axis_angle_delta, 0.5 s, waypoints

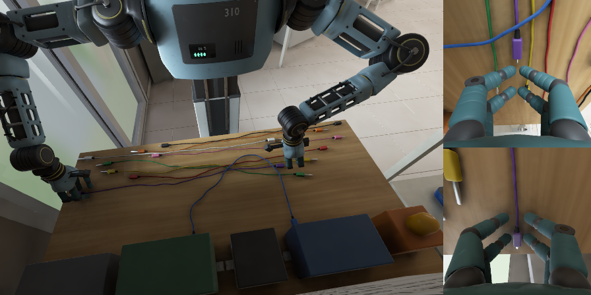R 282 -527 19, 0 0 -100, 100 -1 0, 21, tips 19 -19 131, 19 18 131, -19 18 131, -19 -17 131. L 283 237 37, 2 24 -97, -99 11 0, 4, tips 19 11 129, 19 -9 129, -19 -8 129, -19 9 129. Base. Camera 642 -50 674, -59 5 -81, 13 99 -4

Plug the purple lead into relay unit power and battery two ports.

right position: 0.0 0.0 -0.4; gripper: 2.1; thumb: 0.0 0.0 0.0; index: 0.0 0.1 0.1; middle: 0.0 0.2 0.1; ring: 0.0 -0.4 0.1
left position: 0.0 0.1 -1.7; rotation: 1.00 0.05 0.02 0.4; gripper: 0.4; thumb: 0.0 0.2 0.1; index: 0.0 0.0 0.1; middle: 0.0 -0.2 0.1; ring: 0.0 0.2 0.1
base: 0.0 0.0 0.0
